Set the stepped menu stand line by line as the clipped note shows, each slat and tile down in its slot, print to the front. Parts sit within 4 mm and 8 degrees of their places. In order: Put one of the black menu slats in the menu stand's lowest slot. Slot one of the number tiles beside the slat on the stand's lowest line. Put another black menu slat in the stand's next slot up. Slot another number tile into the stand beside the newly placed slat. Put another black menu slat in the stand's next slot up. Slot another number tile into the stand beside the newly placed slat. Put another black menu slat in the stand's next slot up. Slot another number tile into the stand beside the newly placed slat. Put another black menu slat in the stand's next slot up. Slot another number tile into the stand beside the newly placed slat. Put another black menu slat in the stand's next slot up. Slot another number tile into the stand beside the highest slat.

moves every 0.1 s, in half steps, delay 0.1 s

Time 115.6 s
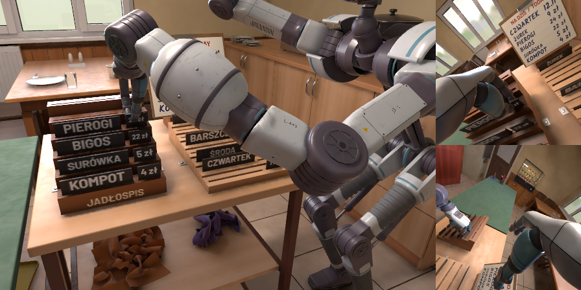C525 R461486508500600500404500471119t521486652i530630654m506630655e510504602 L445570447493599511544513411000t521452653i534434655m509432654e549570379

hold
hold
Lt503484494i498508497m499508496
Lt501495499i499502499m500502499
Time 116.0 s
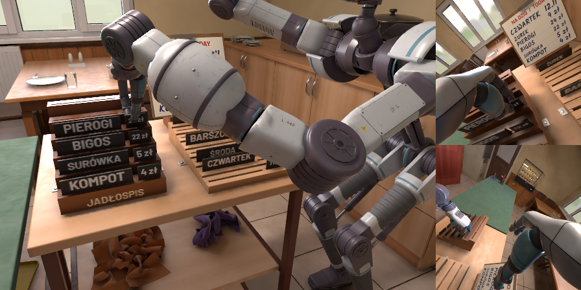C525 R461486508500600500404500471119t521486652i530630654m506630655e510504602 L444571447494599511544513411000t521452653i534434655m509432654e549570379

Lt500501500i500499500m500499500
hold
Li500499500m500499500
Lt500501500m500499500
Lt500503500i500497500m500497500
Lt500507500i501489501m500494500
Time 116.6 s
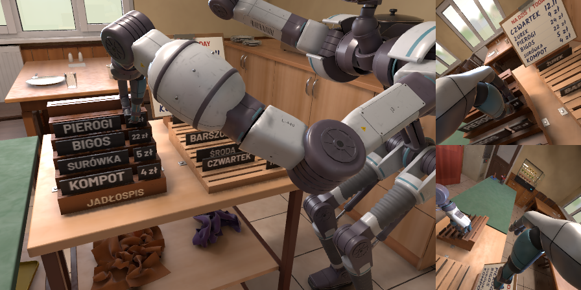C525 R461486508500600500404500471119t521486652i530630654m506630655e510504602 L444571447494599511544512411004t521455653i534431655m509429655e549570379

Lt501505500i499493500m500495500
Lt501502500m500495500
Li499500499m500496501
hold
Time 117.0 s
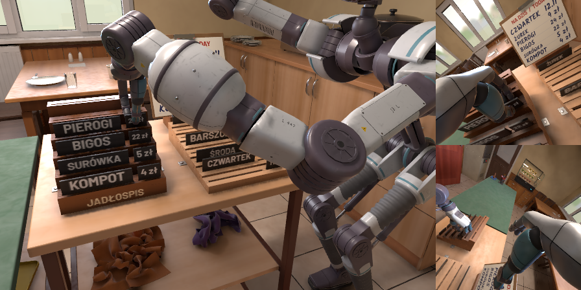C525 R461486508500600500404500471119t521486652i530630654m506630655e510504602 L444571447494599511544513411015t521460653i534424655m509425653e549570379

L498496501
L498482501m500496501
L503464505m500497501
L513442516m500501500
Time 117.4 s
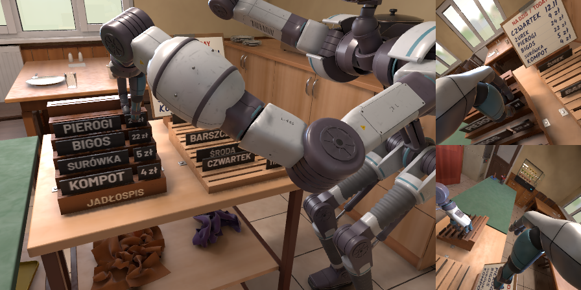C525 R461486508500600500404500471119t521486652i530630654m506630655e510504602 L444568447494599511544513411016t522460653i534424654m509422655e548569380

L526436531
L542458557m500502500e499488498
L556490574502502499500e508508494
L560516579e510526497
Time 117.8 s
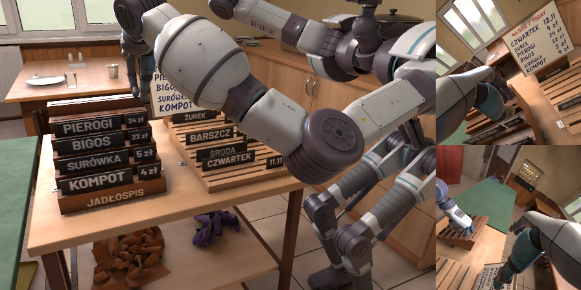C525 R461486508500600500404500471119t521486652i530630654m506630655e510504602 L453558458494599511543513411015t522460653i534424654m509424655e548565380

L559530577502502499500
L558536578502504499500
L558536578503504501500
L560536579
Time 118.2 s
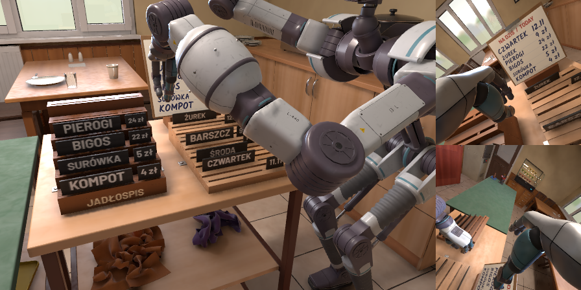C525 R461486508501600500404500471119t521486652i530630654m506630655e510504602 L464564473494599512542513410015t522460653i534424654m509424655e549571380

L560536579503502501500
L559536577503504501500
L557536576504504498500e500528513
L555534573502504499500
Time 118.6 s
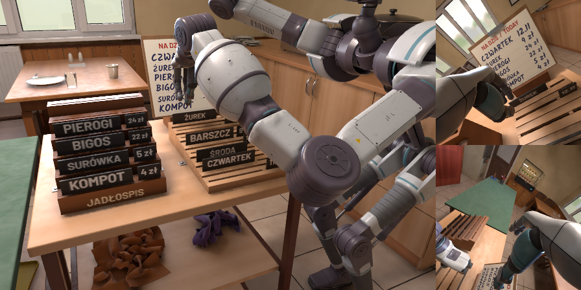C525 R461486508500600500404500471119t521486652i530630654m506630655e510504602 L477572490493599513540515410015t522460653i534424654m509424655e550579382

L552532567
L546532560502502499500
L538530550
L530528539
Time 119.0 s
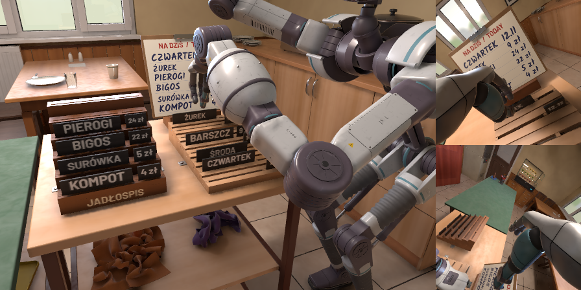C525 R461486508500600500404500471119t521486652i530630654m506630655e510504602 L488579503494599514539515409015t522460653i534424654m509424655e549584386

L522524529
L511522517
L506520508
L503514501
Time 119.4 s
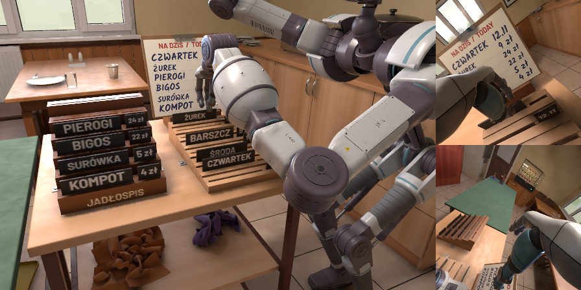C525 R461486508500600500404500471119t521486652i530630654m506630655e510504602 L492584509494599514539515409015t522460653i534424654m509424655e549588389

L500508500
hold
hold
L500502500m500501500
L500508500t500496500i500503500m500504500
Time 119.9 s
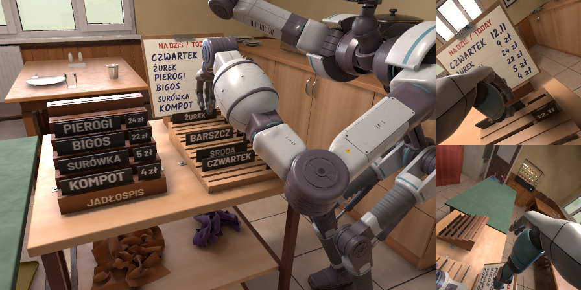C525 R461486508500600500404500471119t521486652i530630654m506630655e510504602 L492586509494599514539515409015t522460653i534424654m509424655e550589389

L500514500t500495500i500504500m500505500
L500512500t500495500i500505500m500506500
L500508500t500496500i500505500m500506500
Lt500496500i500505500m500506500
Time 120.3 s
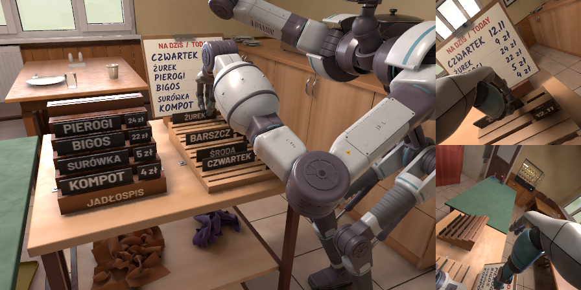C525 R461486508500600500404500471119t521486652i530630654m506630655e510504602 L492588509494599514539515409005t522455653i534429655m509430655e551591389

Lt500501500i500505500m500501499
Lt500498500i500501500m500502499
Lt501489496i499503498m500505497
Lt502480493i498506497m499509496
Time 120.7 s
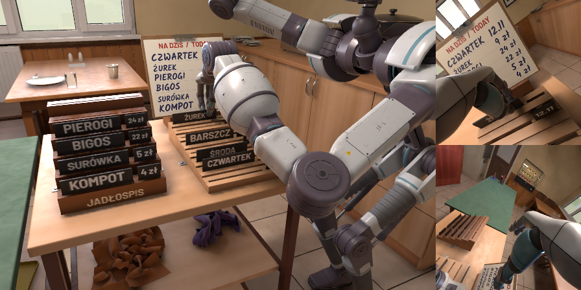C525 R461486508500600500404500471119t521486652i530630654m506630655e510504602 L492588509494599514539515409003t522455654i534432655m509432655e551591388

Lt502476490i498510495m499512494
L500496500t502477491i498510496
L500492500501500502500
L500478500500500504500m498512494
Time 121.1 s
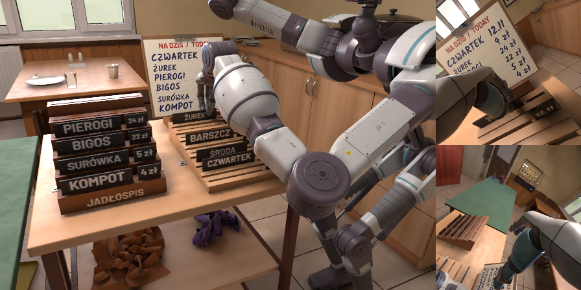C525 R461486508500600500404500471119t521486652i530630654m506630655e510504602 L492588509494599514539515409000t522452653i534432654m510432655e551591388

L500460500498500505500
L497432499497500504500
L496414497
L489402492
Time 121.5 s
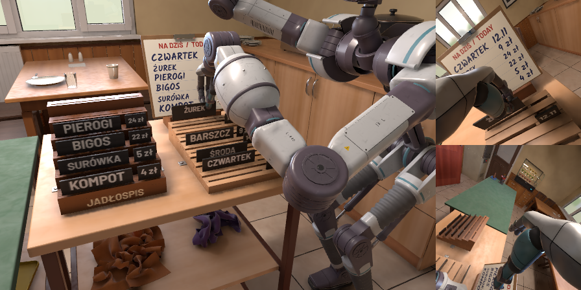C525 R461486508500600500404500471119t521486652i530630654m506630655e510504602 L492577509491599513538516409000t522452653i533432654m510433655e547583389

L480400484e473430501
L470404473499500503500
L459414461497500504500
L443436449497500504500
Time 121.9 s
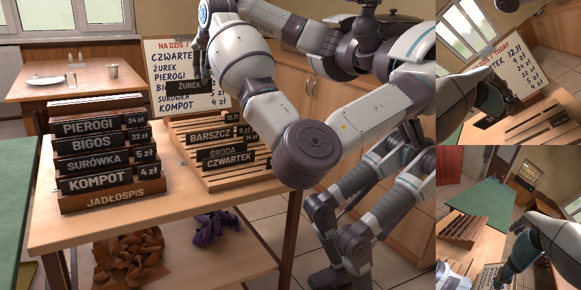C525 R461486508500600500404500471119t521486652i530630654m506630655e510504602 L488558505491599513538516409000t522452653i533432654m510433655e542572389

L431458439497500504500
L425480431497498504500
L424490430496498505500
L423496428497500506500
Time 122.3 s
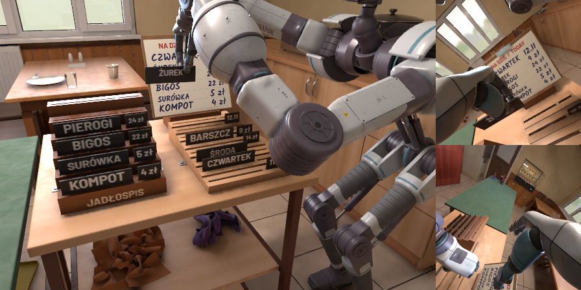C525 R461486508500600500404500471119t521486652i530630654m506630655e510504602 L474548493488599511538515409000t522452653i533432654m510433655e541564388

L424496430497500506500
L422498431496500505500
L422496431496500505500e497476499
L422496431497500506500e496474500
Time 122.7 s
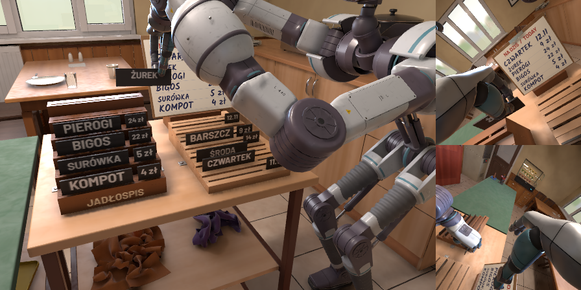C525 R461486508500600500404500471119t521486652i530630654m506630655e510504602 L457548477486599509537514408000t522452653i533432654m510433655e541561388

L424496430497498506500e493474504
L426500433
L430500438497500504500
L438506444497500504500
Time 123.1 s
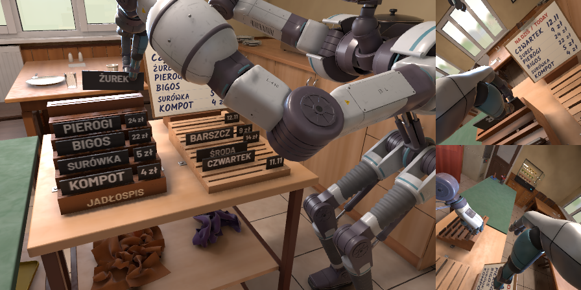C525 R461486508500600500404500471119t521486652i530630654m506630655e510504602 L440547463483598508537514408000t522452653i533432654m510433655e539556389

L448510453
L458518464
L470524473
L484526486
